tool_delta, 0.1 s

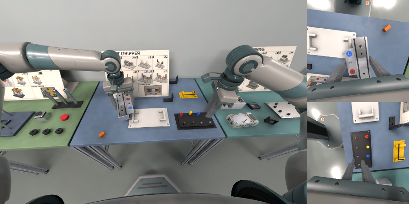R 267 402 297, 0 100 0, 20 0 98, 26. L -164 447 382, 0 100 0, -95 0 -32, 83. Base. Camera 519, 0 74 67, 100 0 0

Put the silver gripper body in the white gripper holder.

R500500500 L533462492500500567490 B500500500
